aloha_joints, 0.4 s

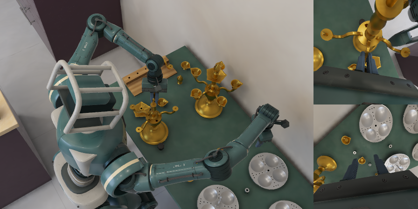R joints 110 33 -124 55 -63 83 -143, 598 -324 986, -1 -1 -100, -36 -93 1, 46. L joints 102 41 -107 113 115 -67 116, 365 88 931, -23 -30 -93, -80 60 0, 7. Torso joints 365. Base. Camera -124 -665 2403, 29 43 -86, 83 -56 0
[1.779, 0.723, -1.872, 1.969, 2.009, -1.168, 2.033, 0.07, 1.928, 0.572, -2.160, 0.956, -1.105, 1.450, -2.504, 0.42, 0.365, 0.000, 0.000, 0.000]

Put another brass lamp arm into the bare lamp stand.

[1.785, 0.716, -1.889, 1.971, 2.001, -1.155, 2.037, 0.18, 1.928, 0.573, -2.160, 0.956, -1.105, 1.451, -2.504, 0.42, 0.364, 0.000, 0.000, 0.000]
